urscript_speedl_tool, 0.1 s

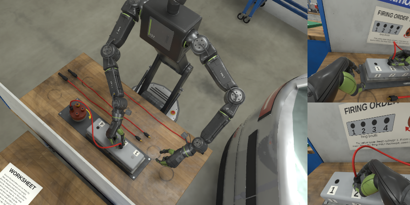R -23 1252 451, 45 70 -55, -74 -6 -67, 7, tips 17 32 124, 15 62 124, 7 45 63, -10 43 56, -22 42 50. L 185 1240 396, -63 71 33, 47 1 88, 17, tips 15 -25 124, 15 -69 126, 7 -44 74, -10 -40 66, -21 -39 59. Base. Camera 1369, 11 86 50, 99 -12 0

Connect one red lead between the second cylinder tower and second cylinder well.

speedl(in_tool([0.000, 0.000, 0.000, 0.00, 0.00, 0.00]), a=5) # right
rq_move(255) # right
set_thumb([-0.001, -0.090, 0.020]) # right
set_index([-0.010, 0.092, 0.021]) # right
set_middle([0.000, 0.000, 0.000]) # right
set_ring([0.000, 0.000, 0.000]) # right
set_little([0.000, 0.000, 0.000]) # right
speedl(in_tool([0.000, 0.000, 0.000, 0.00, 0.00, 0.00]), a=5) # left
rq_move(210) # left
set_thumb([0.000, 0.000, 0.000]) # left
set_index([0.000, 0.000, 0.000]) # left
set_middle([0.000, 0.000, 0.000]) # left
set_ring([0.000, 0.000, 0.000]) # left
set_little([0.000, 0.000, 0.000]) # left
set_base([0.000, 0.000, 0.00])
